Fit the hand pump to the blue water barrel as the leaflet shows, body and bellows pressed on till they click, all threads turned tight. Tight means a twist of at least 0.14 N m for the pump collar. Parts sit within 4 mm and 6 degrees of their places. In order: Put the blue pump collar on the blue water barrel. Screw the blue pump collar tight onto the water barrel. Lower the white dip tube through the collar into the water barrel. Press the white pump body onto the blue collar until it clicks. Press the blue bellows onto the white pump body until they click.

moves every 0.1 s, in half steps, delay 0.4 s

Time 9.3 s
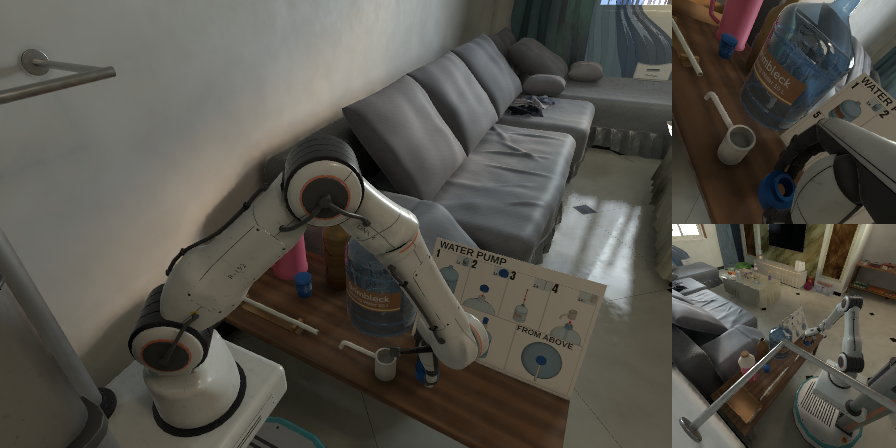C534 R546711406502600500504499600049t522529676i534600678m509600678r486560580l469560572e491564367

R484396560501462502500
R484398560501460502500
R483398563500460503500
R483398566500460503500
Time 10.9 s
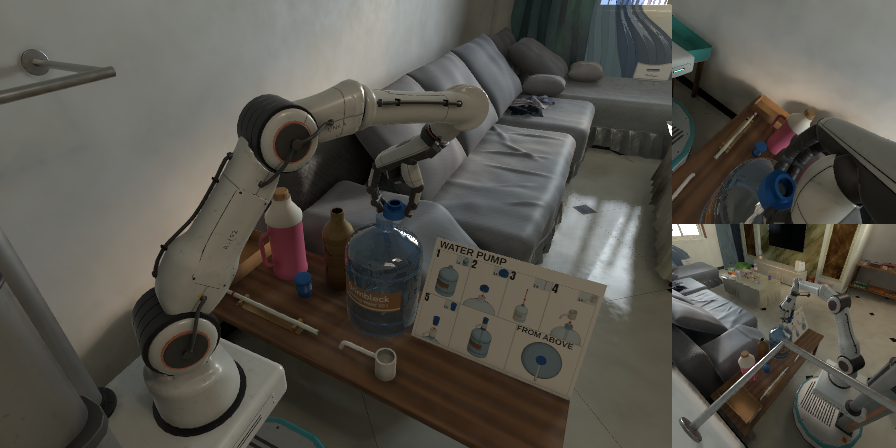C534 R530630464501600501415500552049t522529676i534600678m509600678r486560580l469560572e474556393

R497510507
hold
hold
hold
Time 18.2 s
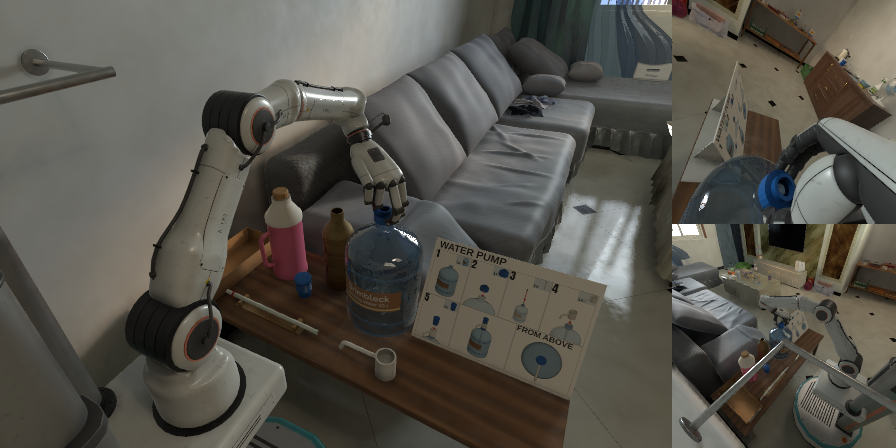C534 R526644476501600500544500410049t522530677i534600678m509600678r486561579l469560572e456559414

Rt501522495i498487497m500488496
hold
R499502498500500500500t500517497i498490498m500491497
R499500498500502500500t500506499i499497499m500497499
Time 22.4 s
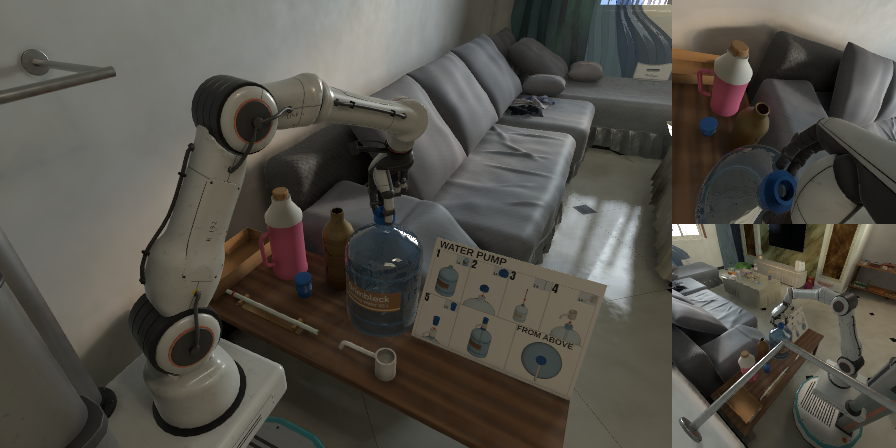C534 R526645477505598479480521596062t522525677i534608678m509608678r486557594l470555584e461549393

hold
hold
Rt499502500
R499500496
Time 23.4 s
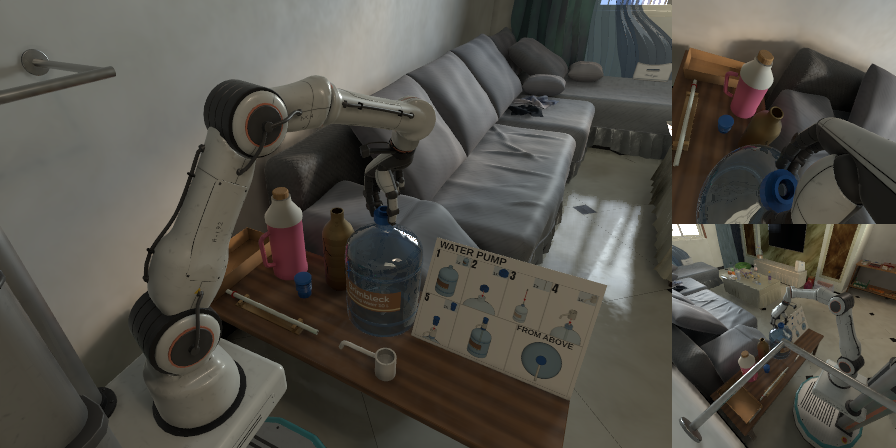C534 R526645477507598480465521591061t521526677i534608678m509608678r486557594l470555584e463551394

R500498500502506499500i500494500m500495500
R500498500500506497500i500494500m500501500
R500498497500508500500t500505499i500498499m500498499
R500498497500514500500t501514498i499495498m500495498r500500497l500501497
R500498497500520500500t502522496i498491498m500490497r500500496l501500496
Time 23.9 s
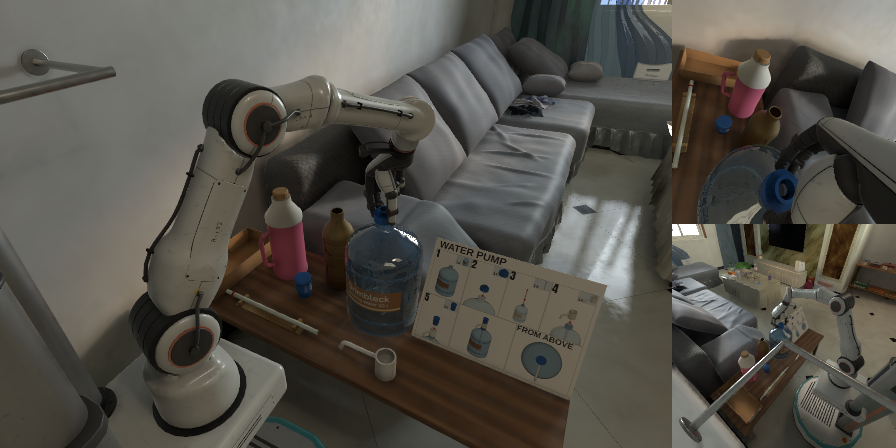C534 R526645477506598480468521592056t521526677i534603678m509604678r486557594l470555584e463550394

R500496500500524500500t502522496i498489498m500490497r500500496l501501496
R502496499502530499500t502522496i498488498m499489497r500500496l501501496
R502498499500542497500r499500496
R503496498499552498500r499500496l501501497
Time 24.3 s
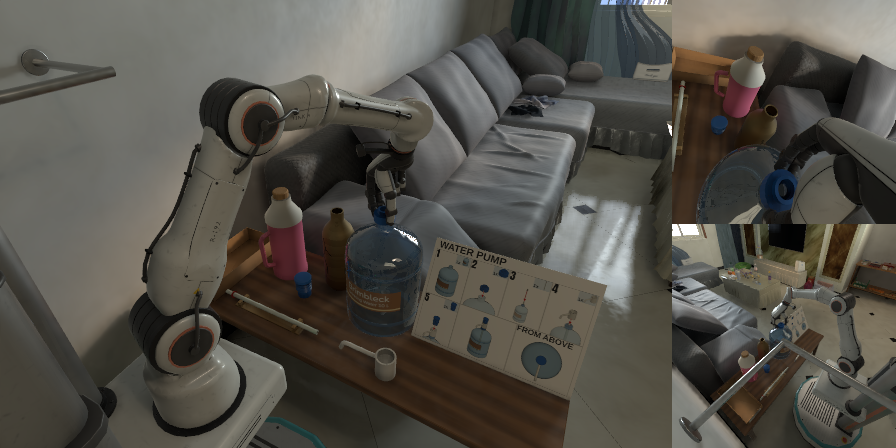C534 R526645477505598480475521595053t521527676i534601678m509603678r486557593l470556584e462549393

R504498499499556498500i499488497r500501496l500501497
R503498498500556497500
R503496498500554497500r500501496l500501497
R503496498499552498500
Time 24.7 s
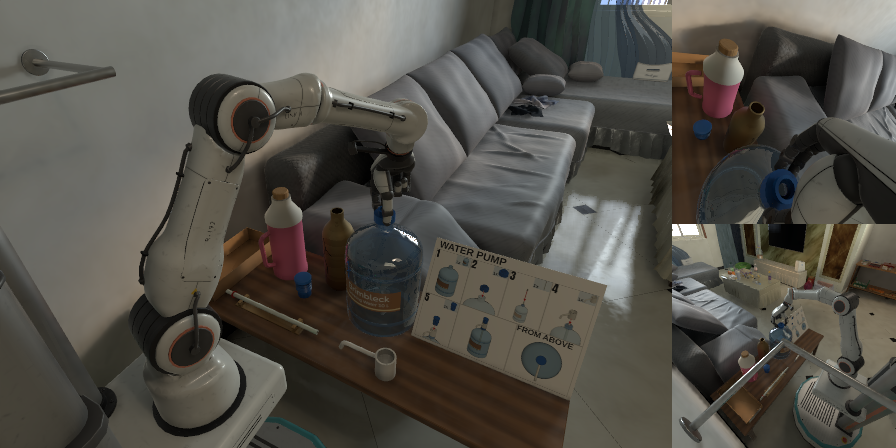C534 R526645477500598479498521598051t521529676i534601678m508602677r486557588l470557579e459547391

R502496496499550498500r499501497l500501497
R502496496499548498500
R502496496499548498500r500502498
R500496497499550498500
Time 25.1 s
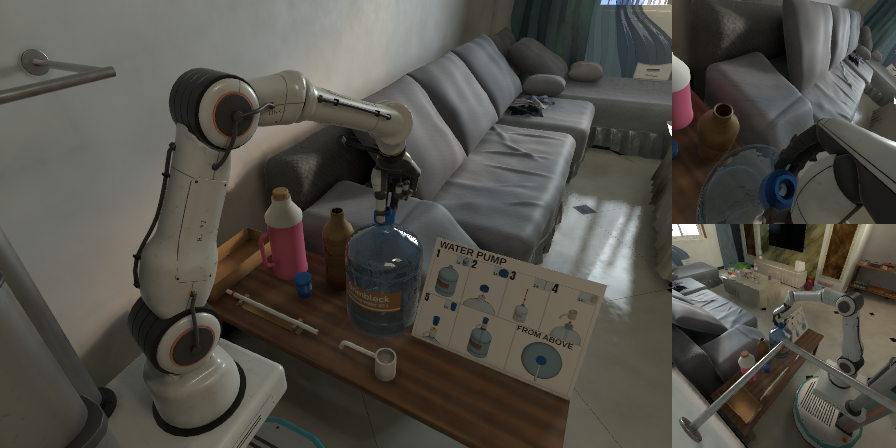C534 R527645477491598481539521590051t522529676i534601678m508602677r486558583l470558575e454544388

R500496497499550498500
R502496496499554498500
R501498494499558498500
R501498494499562498500
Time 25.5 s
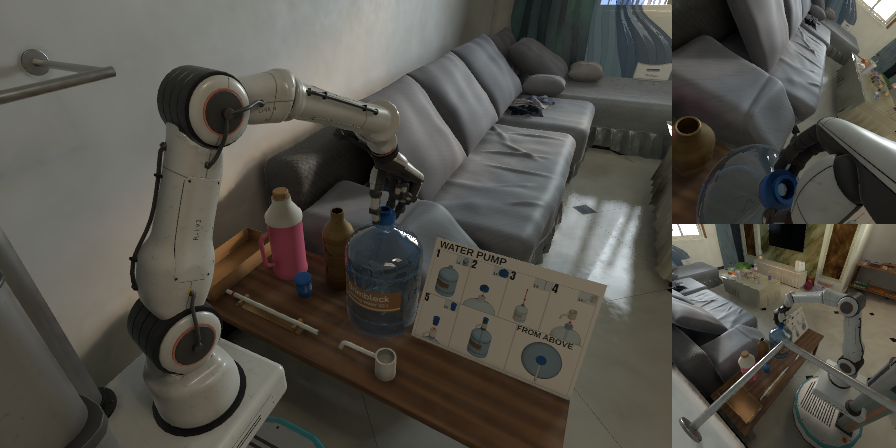C534 R527645477485598485569521569051t522529677i534601678m508602677r486559580l469559573e450543387

R501498494498566501500
R501498494498574501500
R500498493499584498500
R497496492499592498500t500522496m501490498r499501499
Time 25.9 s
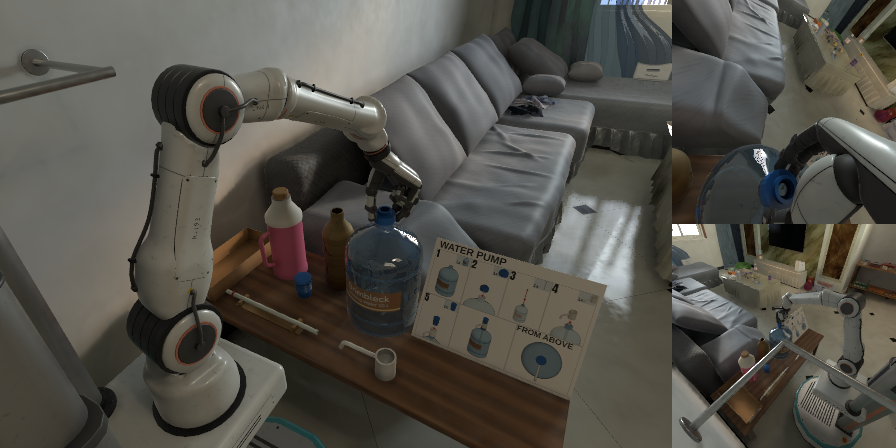C534 R527645476481598493591520536051t522529676i534601678m508602677r486560580l469559572e449543389

R497498492498600501500
R495498493498600501500
R495498493498602501500
R494498495498600501500
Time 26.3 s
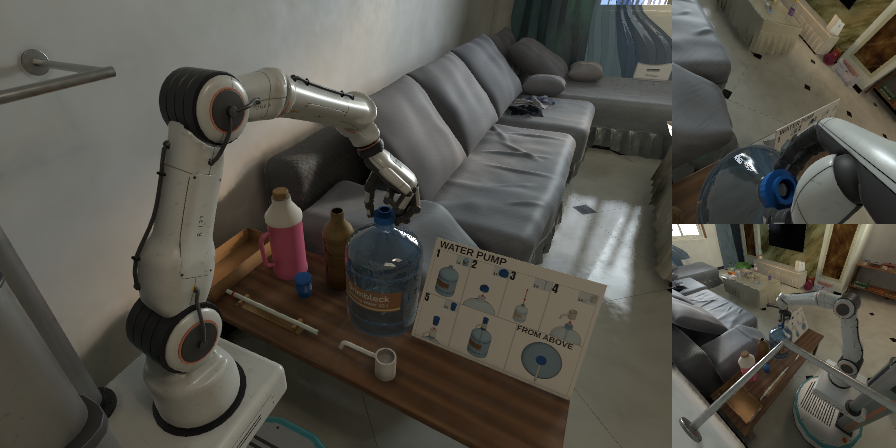C534 R527645476480598505596521482051t522529677i534601678m508601677r486560580l469559572e450545394

R494498495500602503500
R493498497500602503500
R492498499501602502500
R492498499501600502500t503523495m499489496
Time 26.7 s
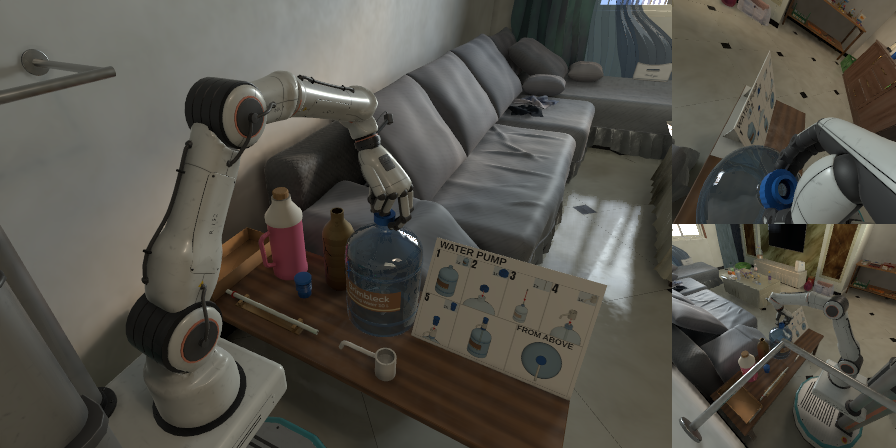C534 R527645476489598518557520420051t521529677i535600678m509602678r485561579l469559572e455552404

R493498500502596503500
R494498502504596502500
R494498502504590502500
R494498502504580502500
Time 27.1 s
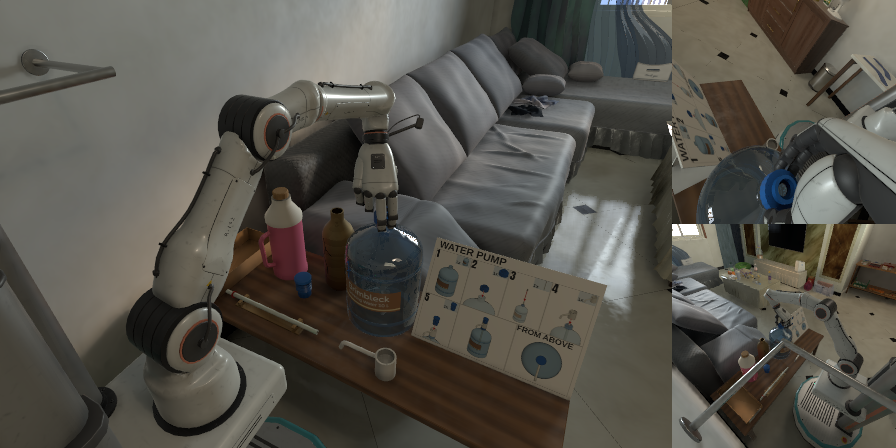C534 R526646475505598520485520403051t520529677i535600678m509602678r485561579l469559572e463561413

R497498502504560502500
R497498502504540502500
R497498500503520500500
hold
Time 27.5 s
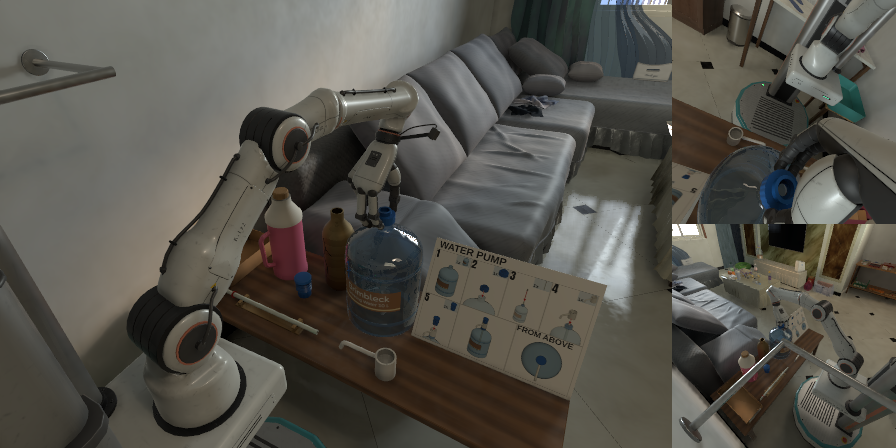C534 R526646476517598512425521437051t520529677i534600678m509601678r485561579l469559572e470567414

hold
R497498500503502500500t503517497i498492499m500493498
R497498500503504500500t501506499i499497499m500497499
R497498500503500500500t500499500i500501500m500501500
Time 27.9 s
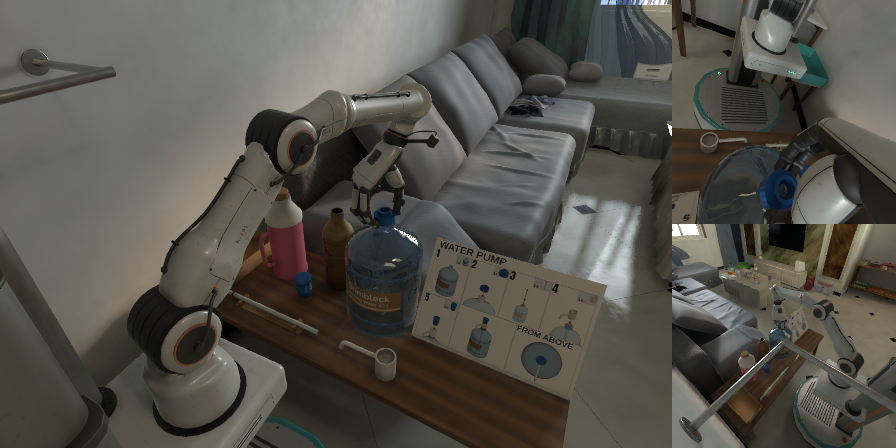C534 R526646476520598505409521465051t520528677i534600678m509601677r485561579l469559572e473567412

R499498498503496500500m500501500
R500498500503488500500t500499500i500502500m500502500
R499498498500480500500t500498500i500502500m500503500
R499498498500474500500t499497500i500504500m500504500
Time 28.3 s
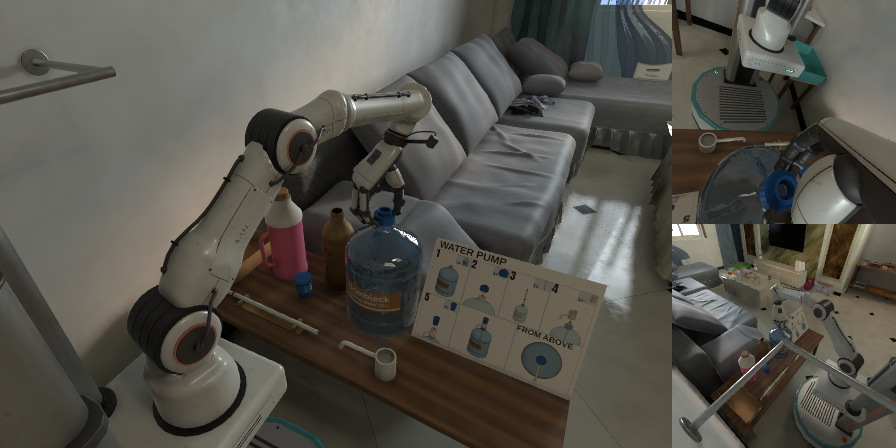C534 R526646476520598506408521467052t521528677i534600678m509601678r485561579l469559572e472567412

R500498497500468500500t499497500
R502498496500450500500i500503500r500499501l500499501
R502500496500430500500t500501500i500502500r500498506l501498505
R502498496500416500500t501502500r501498505l500498504
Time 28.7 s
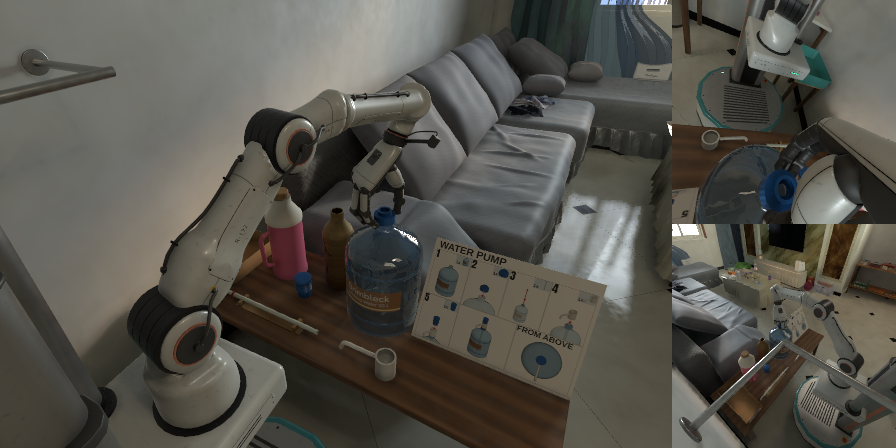C534 R526646476519598508411521460056t521525677i534603678m509604678r485561579l469559572e472567412

R504498495497408500500m500501500r501498509l500498508
R505498497497404500500
R504498499499404498500i499501500r499499506l501500504
R506496498499402498500l501500502
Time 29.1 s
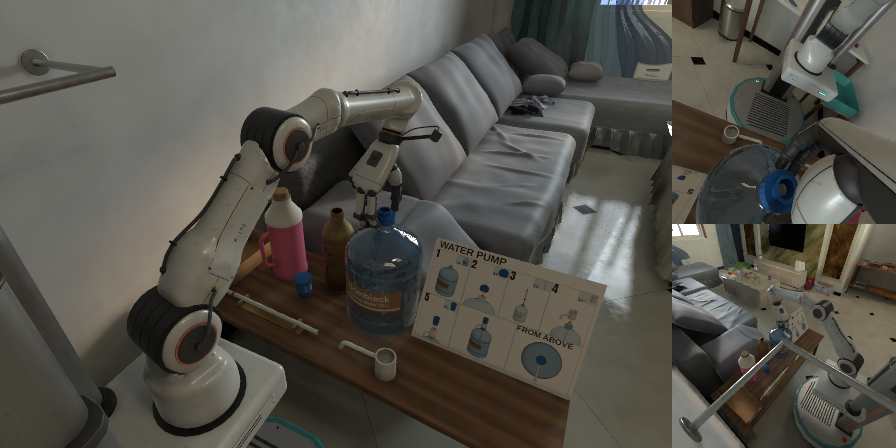C534 R526646476514598516432521430062t520523677i534606678m509607678r486559581l469558574e470566414

R504496499499402498500r499500503l501500502
R506498501499402498500r500500503
R504498502499402498500l501500502
R502498503500402500500l501499502
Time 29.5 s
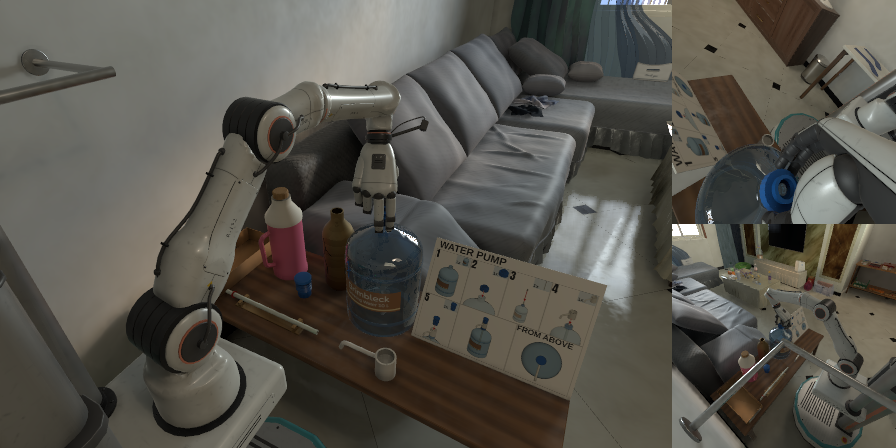C534 R526646476501598521494521402061t521525677i534607678m509608678r486557590l469556581e463561412

R502496503502402499500
R502496503502404499500
R501496504502408499500
R501498504502414499500
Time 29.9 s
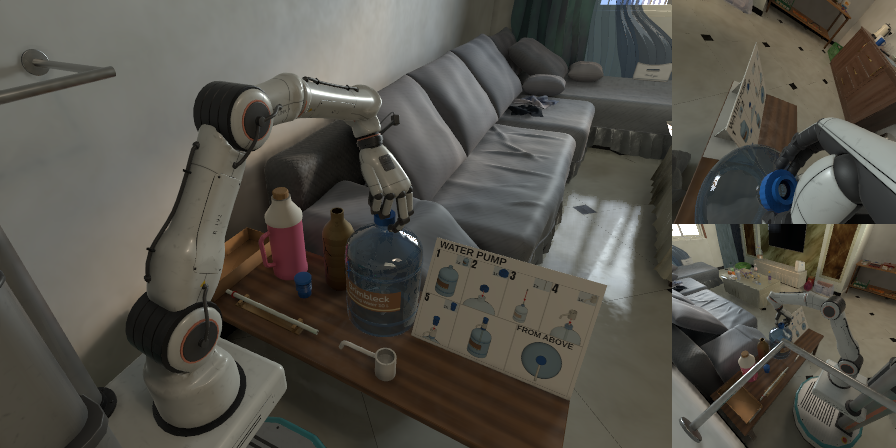C534 R527646476486598515562521425062t521525677i533608678m509608678r486557594l469556583e455552404

R500498503504424499500
R498496501504430499500
R498496501504438499500
R498496501503444500500
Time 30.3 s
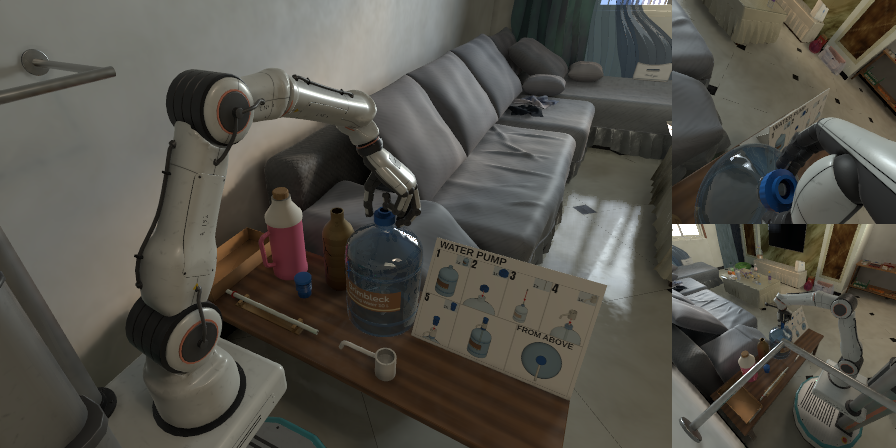C534 R527646476479598501597521485062t521525677i533608678m509608678r486557594l470555585e450546395

R500498500503448500500
R498498501503450500500
R498498501503452500500
R498496501503454500500
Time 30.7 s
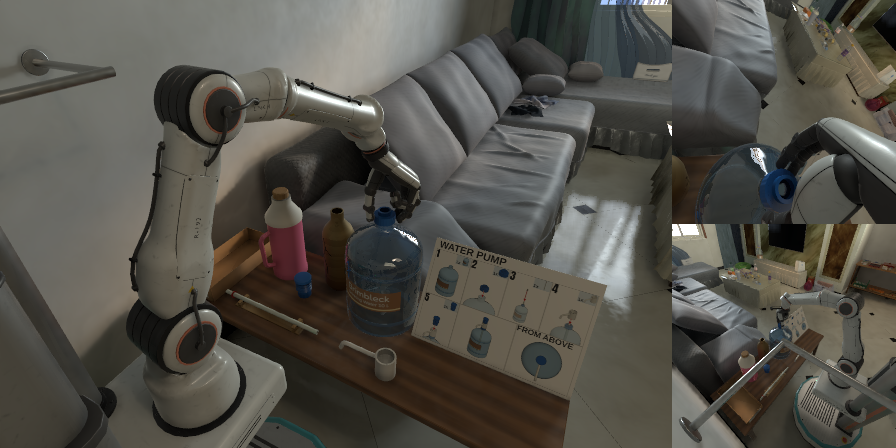C534 R527646476481598491590521538062t521525677i533608678m509608678r486557594l470555585e449543389

R497498500503454500500
R497498500501454502500
R497498500501454502500
R497498500502452503500
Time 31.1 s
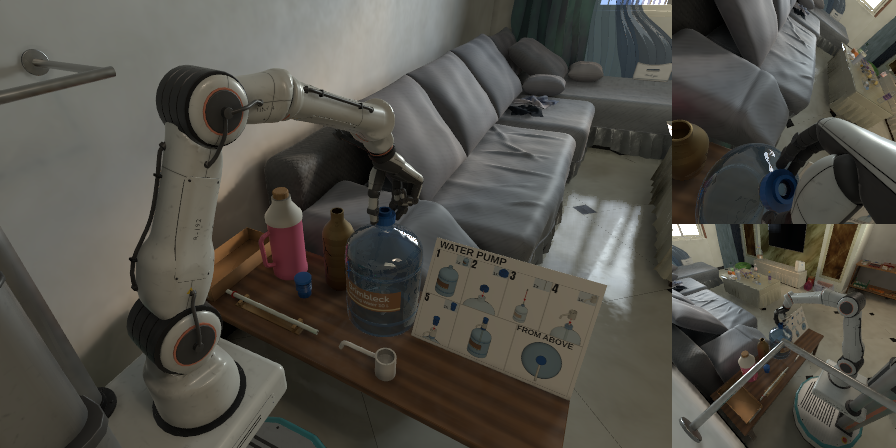C534 R527646477486598484569521569062t521525677i533608678m509608678r486557594l470555585e451543388

R497498500502450503500
R497498500501446502500
R496498498501444502500
R496498498501442502500
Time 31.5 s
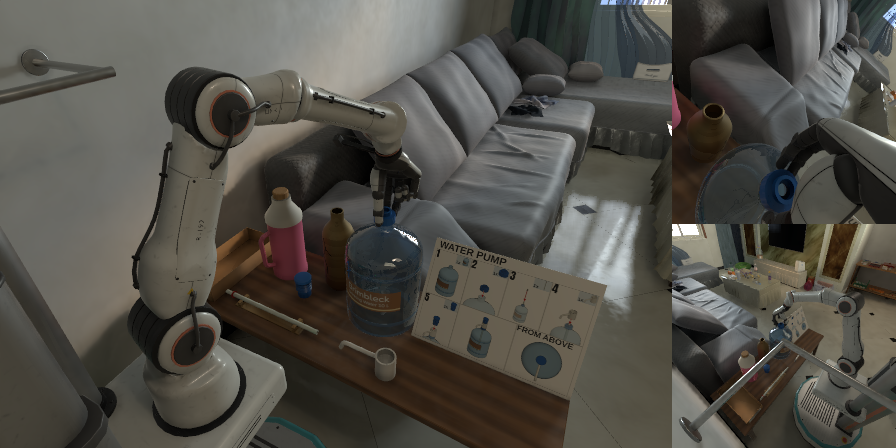C534 R527646477493598480540521589062t521525677i533608678m509608678r486557594l470555585e453544388

R496498498501444502500
R497498500500454503500
R499498498500468503500
R499500498500484503500
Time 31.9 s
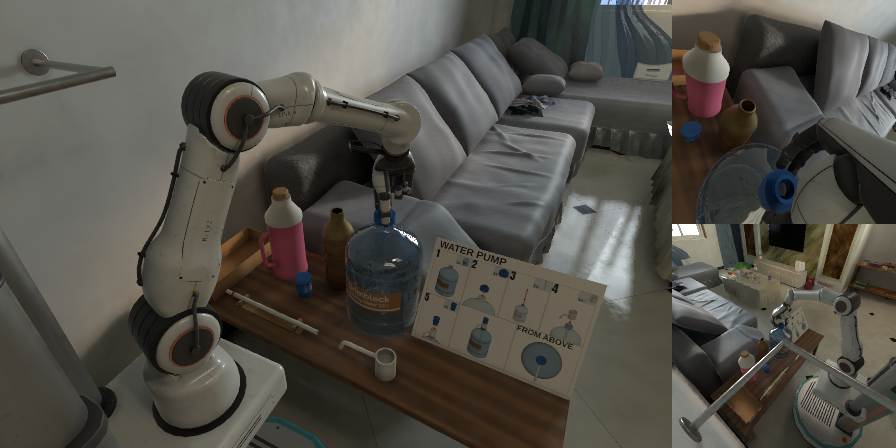C534 R526646477501598479501521598062t521525677i533608678m509608678r486557594l470555585e458547391

hold
R499498498
hold
Rt500503500i500498500m500498500
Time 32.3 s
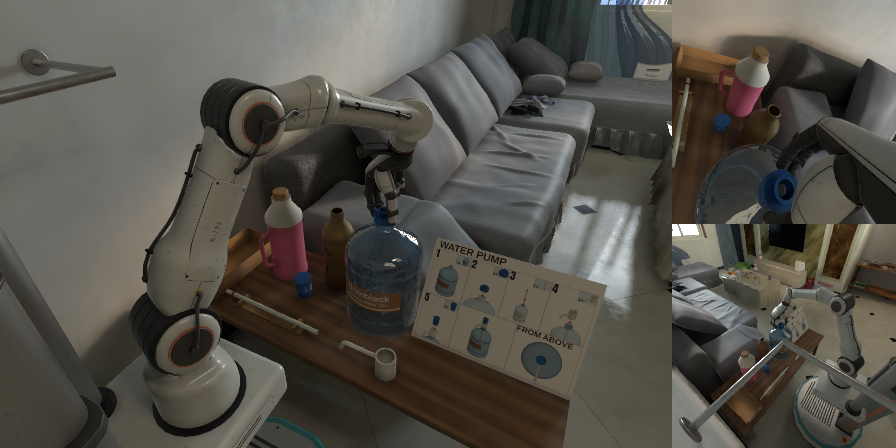C534 R526646477508598480467521592062t521525677i533608678m509608678r486557594l470555585e463550394

R499498498500504500500t500505500i500496500m500495500
R499498498500506500500t500505500
R500498500500506500500t501500500i500496500m500495500
R500498500502506499500t501499500i500496500m501500500
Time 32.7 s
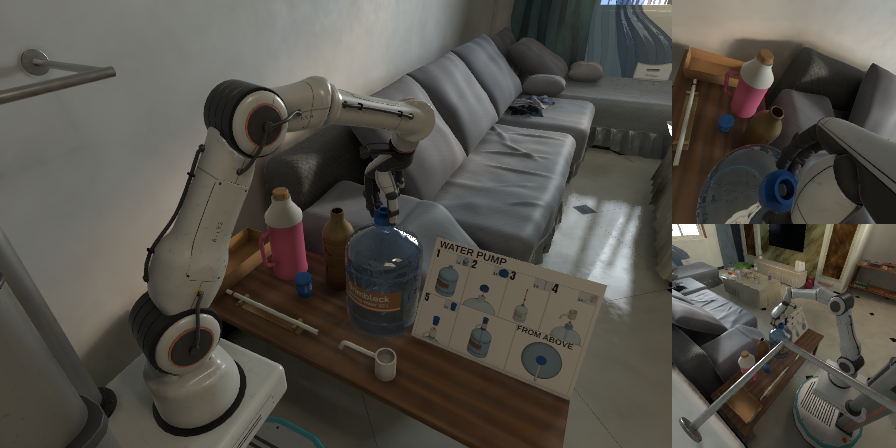C534 R526646477508598480465521591062t521525677i533608678m509608678r486557594l470555585e463551394

R499500498502506499500
R499498498500508500500t500504499i501500500m500498499
R500498497500514500500t501514498i500497500m499494499r500500497l500501497
R500498497500520500500t501521496i499492498m499490497r500500496l501500496
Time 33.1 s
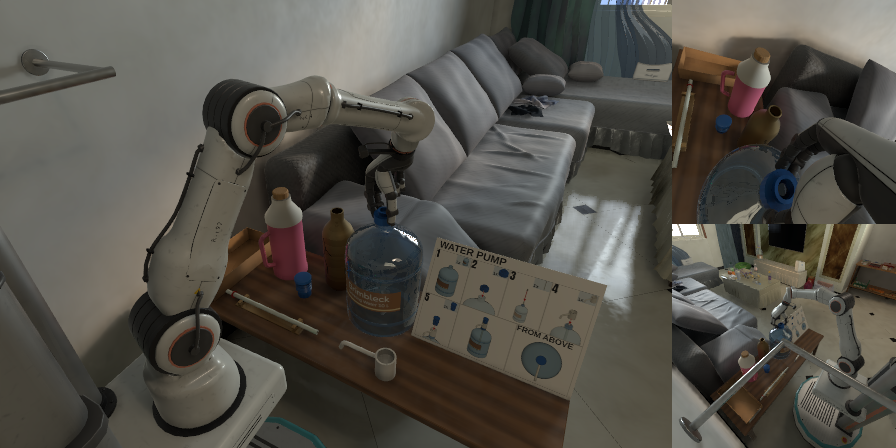C534 R526646477507598480469521593055t521527677i533603678m509603678r486557594l470555585e463550394

R500498500500524500500t502523496i498490498m500489497r500500496l501501496
R500498500499530498500t502522496i498488498m500488497r500500496l501501496
R502498499500542497500r500500496l501501496
R502498499500552497500r500500496
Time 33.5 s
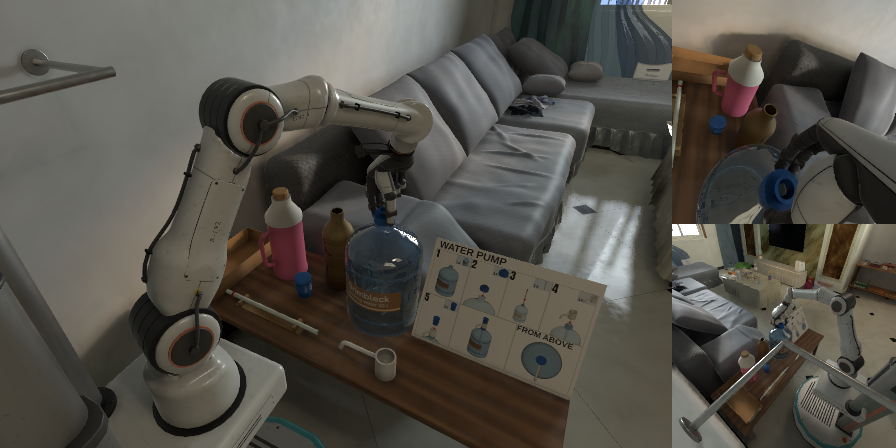C534 R526646477505598480477521595053t521529676i534602678m509603678r486557593l470556583e462549393

R502498499499554498500t502523495r500501496l500501497
R502498499499554498500r500501496l500501497
R503498498499552498500
R503498498500552497500i499490498r500501496l500501497
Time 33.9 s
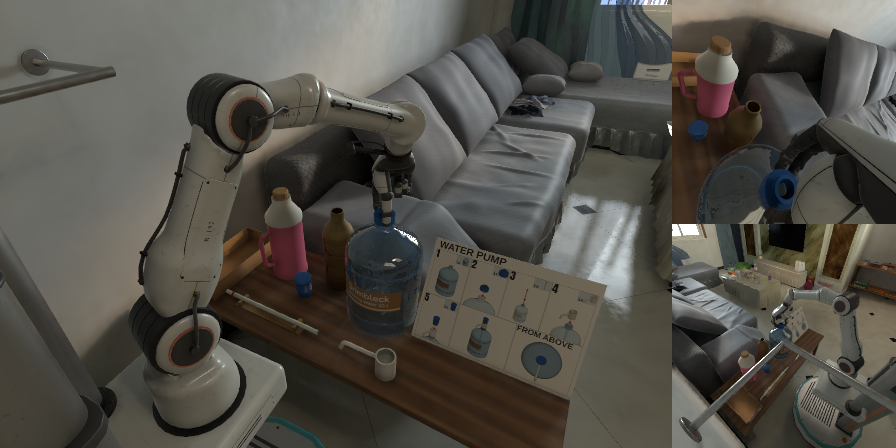C534 R526646477499598479504521598051t521529677i533601678m509602678r486557587l470557578e459547391

R502498496499550498500
R500498497499548498500
R500498497499546498500t500523496r499502498l500501499
R500498497499548498500
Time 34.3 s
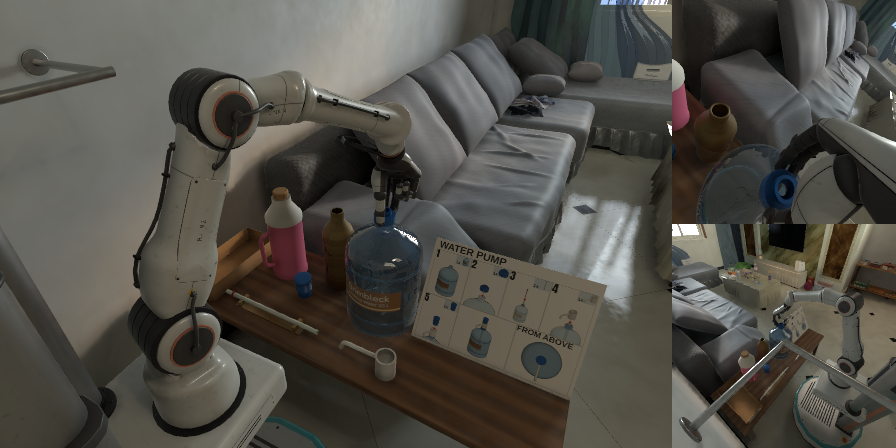C534 R527646477491598481542521588051t522529677i533601678m509601678r486558583l470558575e454545388

R500498497499550498500
R502498496499552498500
R502498496498554501500
R501498494498560501500
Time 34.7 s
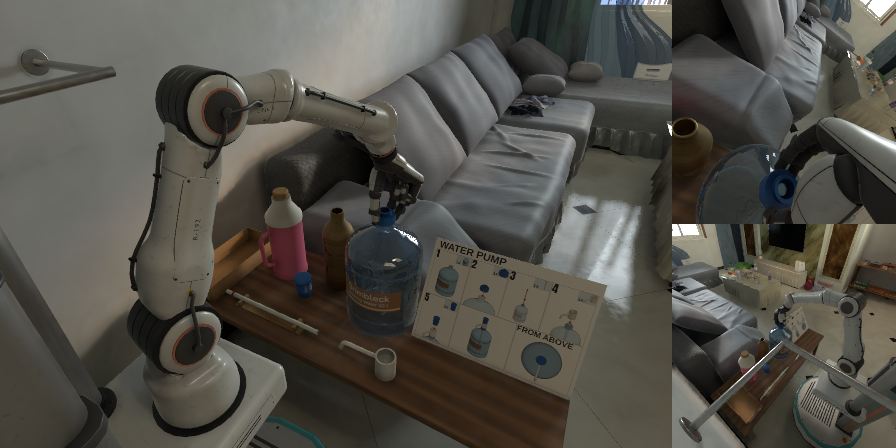C534 R527646476485598486571520567051t521529677i534601678m509601678r486559580l469559573e450543387

R501498494499566498500
R501498494499572498500
R500498493497580500500
R500498493498590501500
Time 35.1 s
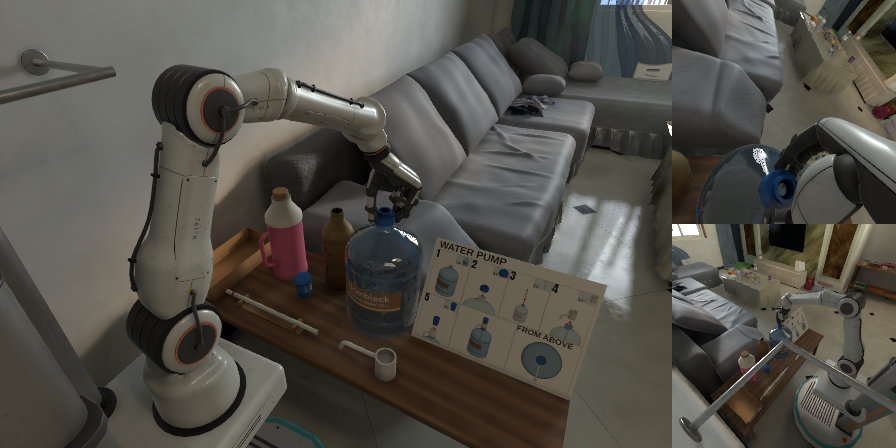C534 R527646476480598493592521533051t521529677i534601678m509601678r486560580l469559572e449543388

R498500494498596501500
R497498492498600501500
R495498493498598501500
R495500493498598501500
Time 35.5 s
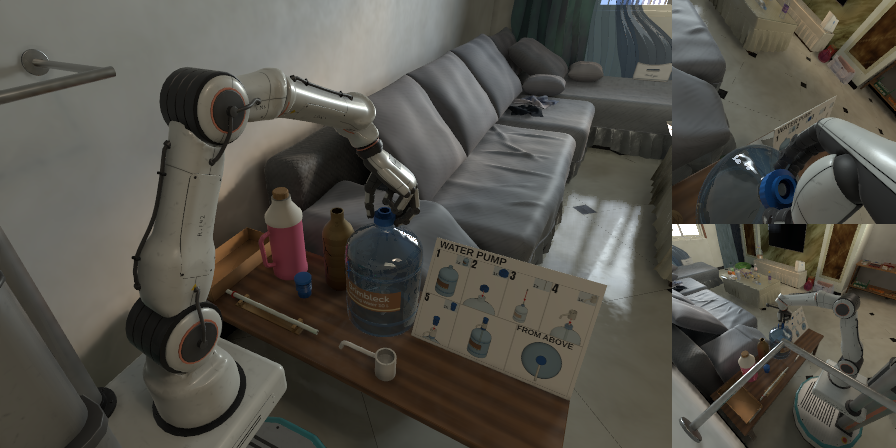C534 R527646476480598505595520478051t521529677i534601678m509602678r486560580l469559572e449545393

R494500495498596501500
R495500496500594503500
R495500496500580503500
R495498496500564503500t503523495r500502499
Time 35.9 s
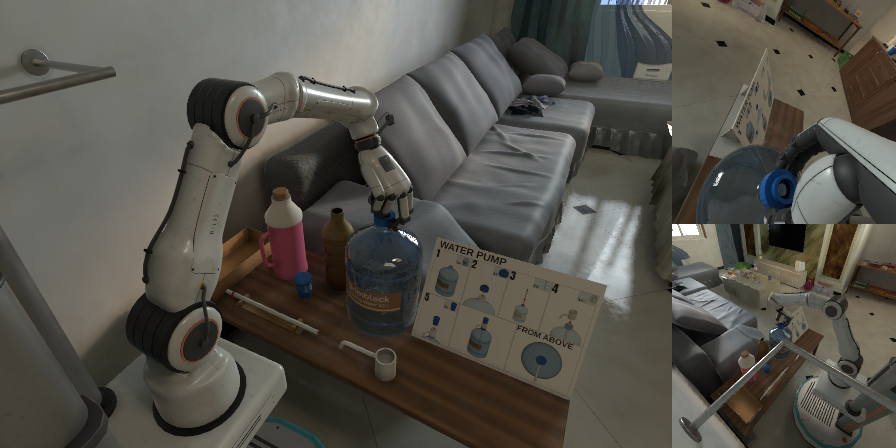C534 R527646476490598518555521419051t521529677i534601678m509602678r486560580l469559572e454551403

R496498498501552502500
R496500498502542503500
R496498498502536503500
R496498498501532502500
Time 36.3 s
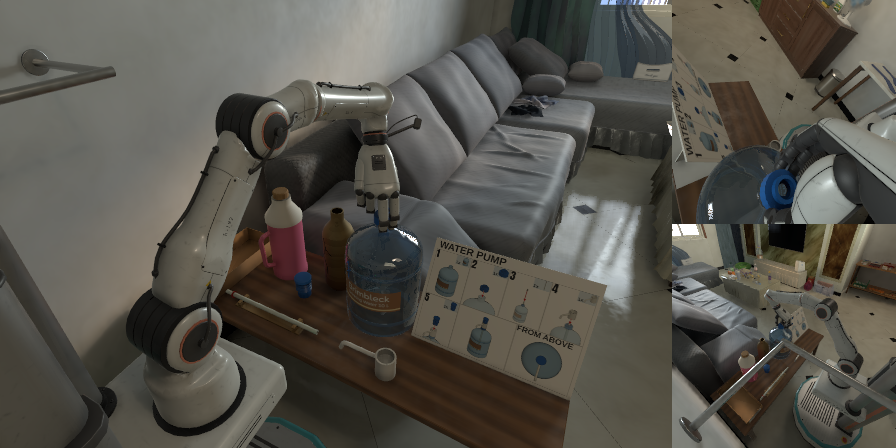C534 R526646476503598520495520402051t520529677i534601678m509602678r486560580l469559572e462560412

R496498498501532502500
R494498499501532502500
R494498499501532502500t506523495
R494498499502532503500
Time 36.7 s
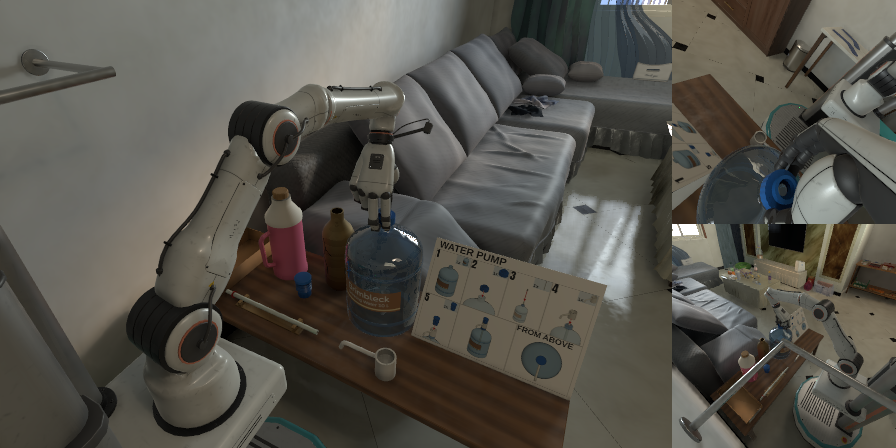C534 R526646475509598519465521409051t519529677i534601678m509602678r486561579l469559572e466564414

R494498499504524502500
R499498498500494500500t511524496
Rt514524496
hold
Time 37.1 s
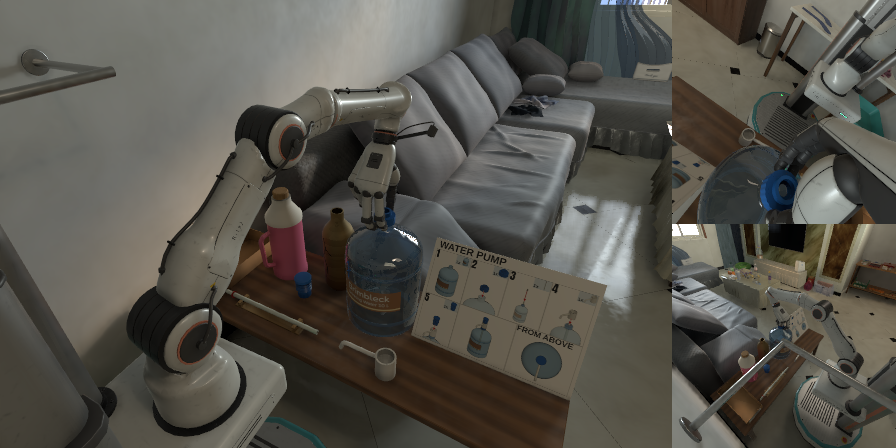C534 R526646475513598516445520419051t516529676i534600678m509602678r486561579l469559572e468566414

hold
hold
Rt508517497i498493498m500492497
R499496498t502505500i499498500m500498500
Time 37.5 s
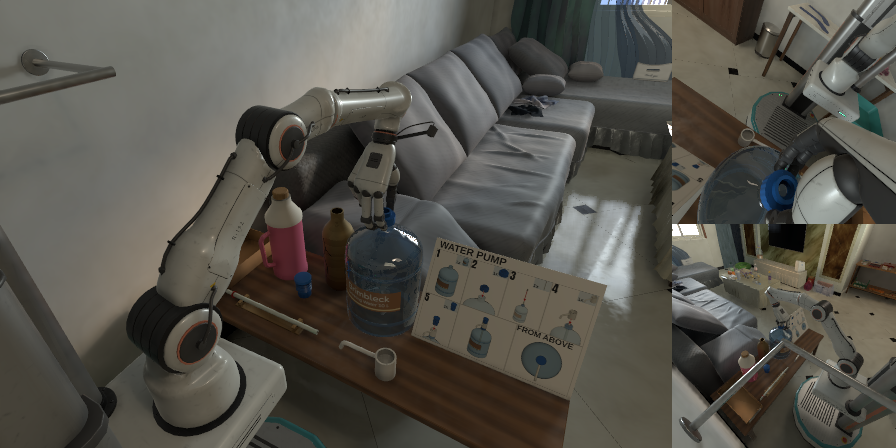C534 R526646475513598515446520418051t517529677i534600678m509602678r486561579l469559572e468566415

Rt500499500i500501500m500501500
Rt500499500i500501500m500501500
Rt501498500i500502500m500502500
Rt501498500i500502500m500502500
R499498498t502495500i500507500m500506500r500499502l500499502
R499494498t503491500i500512500m500511500r500498506l501497504
R497482500t503490500i500513500m500511500r500495507l502496506
R493464500t502494500r500498508l501498507
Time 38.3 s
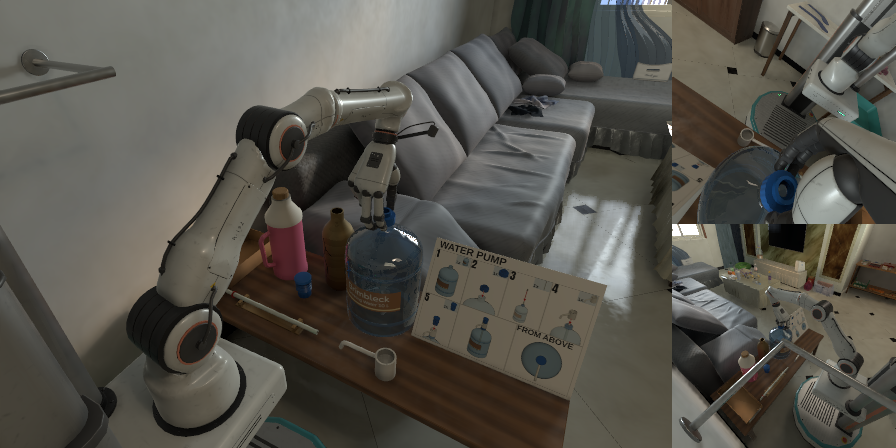C534 R526646475513598516445520419055t517526677i534602678m509604678r486561579l469559572e468566415

R481446501t501497500i499504500
R469434505r500501505l501499504
R467446506t501500500r500500503l500500502
R473466504r500500503l500500503
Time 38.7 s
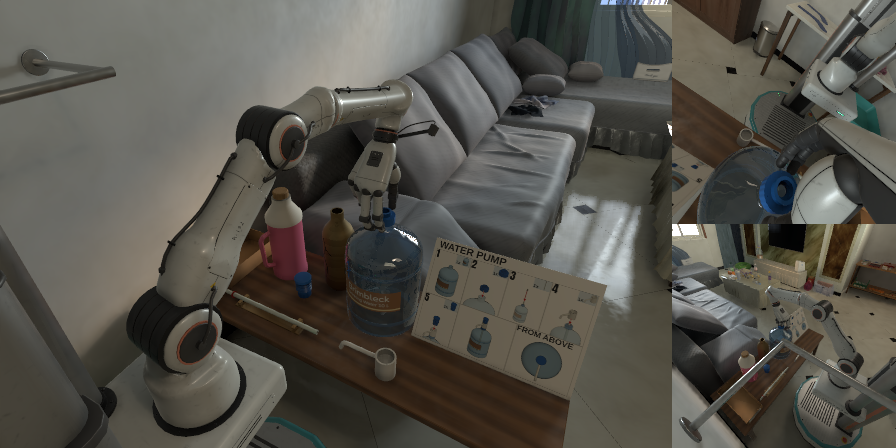C534 R526644475513598516445520419074t520518677i534613678m509614678r486559584l469556576e468566414

R485486503r500499502l500500502
Rr500499502l501500502
R499500498
hold
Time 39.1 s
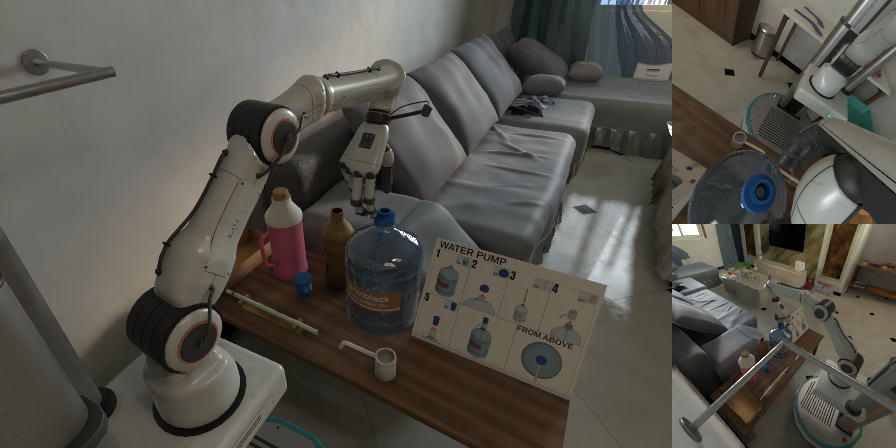C534 R521632476513598516445521419080t521515677i533617678m509617678r486558591l470555582e465563413

hold
hold
Rt500499500i500502500m499499499
Rt500493501i498510502m498484494
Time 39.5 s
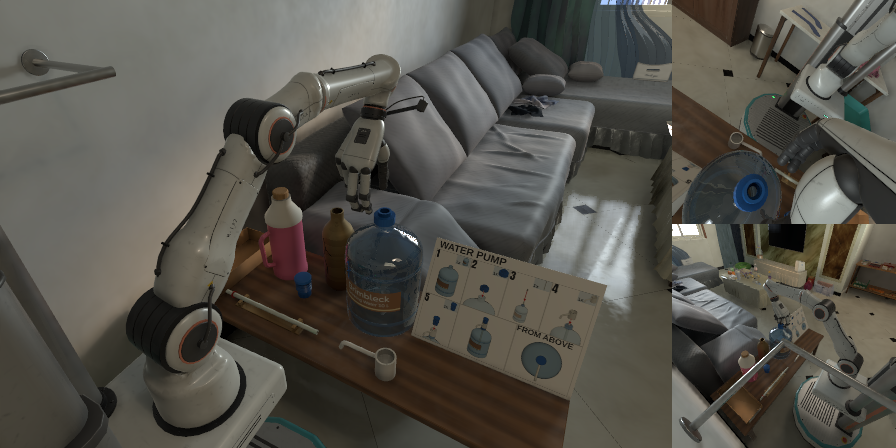C534 R519631477513598516445520419080t521515677i533617678m509617678r486557594l470555585e464562413

Rt500482501i493521501m498458471
Rt500475500i492522500m499450446
Rt500476497i491520496m501464442
Ri496511497
Ri496506498m501496485
Rm501499492
